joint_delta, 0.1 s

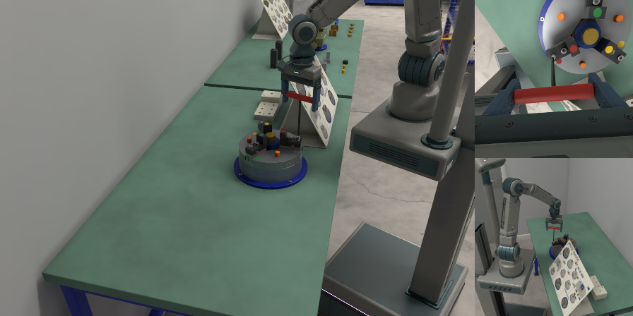R joints -89 15 -36 116 11 52 -44, 284 348 1092, 0 -1 -100, 100 1 0, 95. Torso joints 596. Base. Camera -357 1366 1679, 56 -62 -55, -76 -65 -4

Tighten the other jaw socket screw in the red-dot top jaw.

R522495531498479495246490 T499 B500500500
